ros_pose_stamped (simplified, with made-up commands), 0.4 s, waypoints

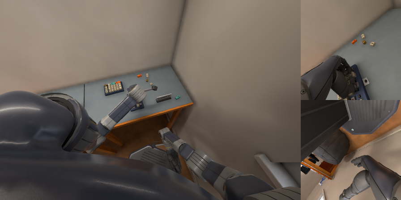R 108 -149 656, -73 -62 27, -19 -19 -96, 96, tips 15 -12 123, 21 106 124, 4 106 125, -13 107 122, -28 104 102. L 446 248 827, 5 4 -100, -76 -65 -6, 6, tips 18 -30 107, 19 -59 108, 7 -44 66, -10 -42 59, -21 -41 54. Base. Camera 96 24 1438, 49 18 -86, 34 -94 0
right_pose: {position: {x: 0.1079, y: -0.1489, z: 0.6562}, orientation: {x: -0.260, y: -0.546, z: 0.727, w: 0.326}}
right_gripper: {position: 0.0960}
right_thumb: {thumb_x: 0.0150, thumb_y: -0.0120, thumb_z: 0.1231}
right_index: {index_x: 0.0211, index_y: 0.1057, index_z: 0.1242}
right_middle: {middle_x: 0.0040, middle_y: 0.1063, middle_z: 0.1253}
right_ring: {ring_x: -0.0125, ring_y: 0.1067, ring_z: 0.1216}
right_little: {little_x: -0.0281, little_y: 0.1044, little_z: 0.1022}
left_pose: {position: {x: 0.4460, y: 0.2476, z: 0.8269}, orientation: {x: -0.908, y: 0.418, z: -0.013, w: 0.028}}
left_gripper: {position: 0.0057}
left_thumb: {thumb_x: 0.0182, thumb_y: -0.0304, thumb_z: 0.1072}
left_index: {index_x: 0.0186, index_y: -0.0585, index_z: 0.1084}
left_middle: {middle_x: 0.0066, middle_y: -0.0437, middle_z: 0.0661}
left_ring: {ring_x: -0.0097, ring_y: -0.0418, ring_z: 0.0587}
left_little: {little_x: -0.0213, little_y: -0.0409, little_z: 0.0537}
base: {forward: 0.0000, left: 0.0000, turn_left: 0.000}

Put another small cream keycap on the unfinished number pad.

right_pose: {position: {x: 0.1077, y: -0.1488, z: 0.6562}, orientation: {x: -0.260, y: -0.546, z: 0.727, w: 0.326}}
left_pose: {position: {x: 0.4460, y: 0.2474, z: 0.8251}, orientation: {x: -0.908, y: 0.419, z: -0.013, w: 0.027}}
left_gripper: {position: 0.0000}
left_thumb: {thumb_x: 0.0182, thumb_y: -0.0334, thumb_z: 0.1052}
left_index: {index_x: 0.0190, index_y: -0.0547, index_z: 0.1063}
left_ring: {ring_x: -0.0099, ring_y: -0.0411, ring_z: 0.0589}
left_little: {little_x: -0.0209, little_y: -0.0409, little_z: 0.0538}
base: {forward: 0.0000, left: 0.0001, turn_left: 0.000}
